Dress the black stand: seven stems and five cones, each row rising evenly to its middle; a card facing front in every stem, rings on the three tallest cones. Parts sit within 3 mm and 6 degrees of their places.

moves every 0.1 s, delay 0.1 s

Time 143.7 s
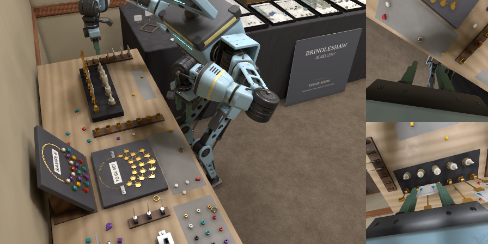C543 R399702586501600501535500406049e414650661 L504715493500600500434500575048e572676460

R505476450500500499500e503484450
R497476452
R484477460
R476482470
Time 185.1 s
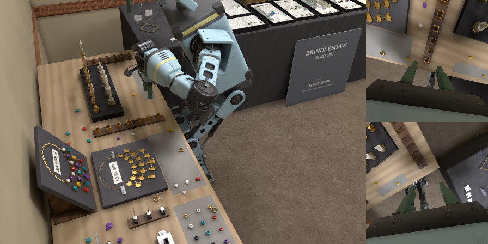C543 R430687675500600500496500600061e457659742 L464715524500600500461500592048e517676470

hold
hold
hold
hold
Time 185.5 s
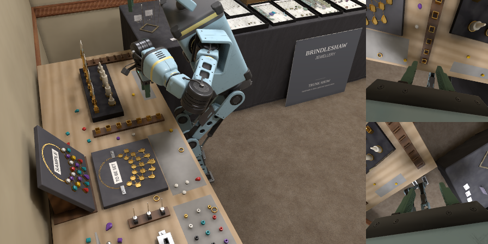C543 R431687676500600500498500600061e458659744 L463715524500600500463500593048e515676471

L509504491500500500488
L518509479
L527513469
L532515463
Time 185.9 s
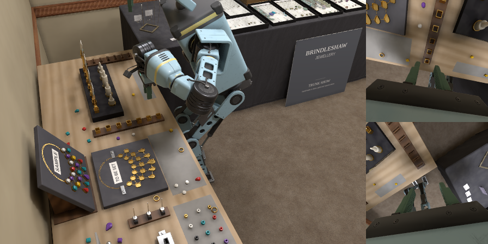C543 R431687677500600500498500600061e458659744 L468717519500600500463500593036e529679470

L535517461
L535517461
L535519462e560505516
L534521462e555504520
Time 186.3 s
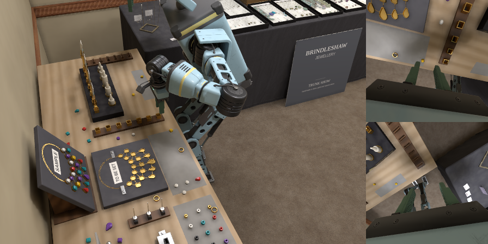C543 R431687677500600500498500600061e458659744 L483725502500600501463499593036e556681474

L532525463499500500500e549504521
L531529465
L528532468
L525534472
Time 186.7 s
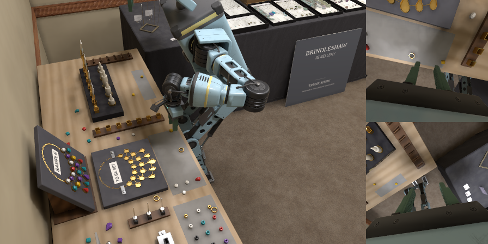C543 R431687677500600500498500600061e459659744 L496737487500600500463500593036e575681483

L518529480
L510523489e507501505
L504515495
L501508498
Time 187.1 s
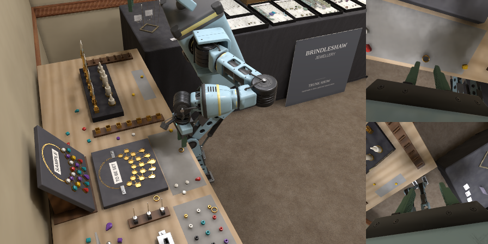C543 R431687677500600500498500600061e458659744 L503749480500600500463500593036e579681486

L500504500
L500503501
hold
hold
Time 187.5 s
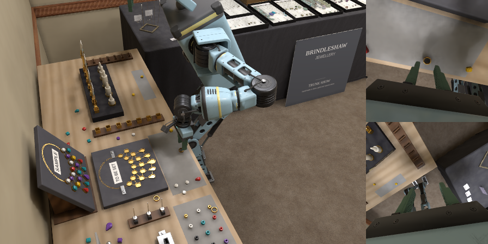C543 R431687677500600500498500600061e458659744 L503751479500600500463500593036e579681486

hold
L498507499
L497514499500499500500
L498516499
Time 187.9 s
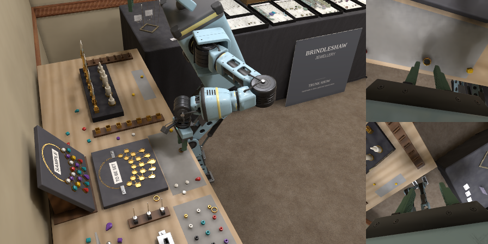C543 R431687677500600500498500600061e458659744 L503753479500600500462500593036e577681485

L500513499
L500507500
hold
hold
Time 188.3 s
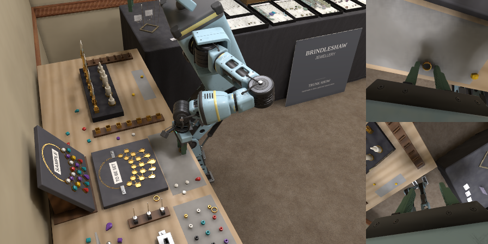C543 R431687677500600500498500600061e458659744 L502757479500600500462500592036e576681484

L500500500500500500464
hold
hold
hold
hold
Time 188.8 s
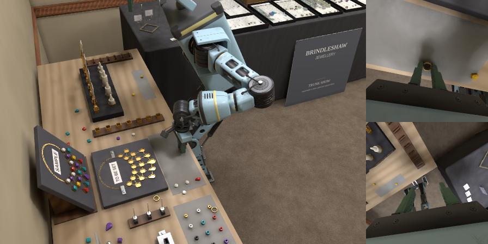C543 R431687677500600500498500600061e458659744 L502757479500600500462500592022e576681484

hold
L499488501e503503502
L496476504e503504502
L488469514
L479466523
